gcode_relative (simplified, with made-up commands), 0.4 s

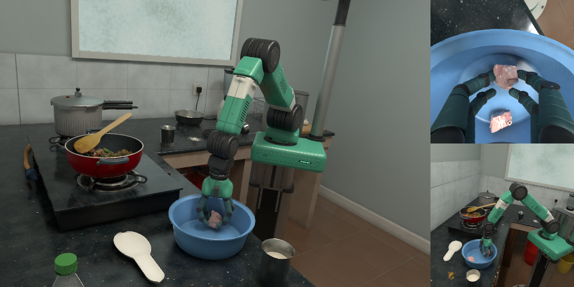R 506 -174 38, 0 0 -100, -9 100 0, 33, tips 18 -17 148, 18 32 149, -18 20 146, -18 -20 146. Camera 1416 -43 590, -94 -16 -31, -20 97 11

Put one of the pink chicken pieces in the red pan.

G91 G1 X1.2 Y-8.7 Z73.1 A0.0 B0.0 C0.0 S18.7
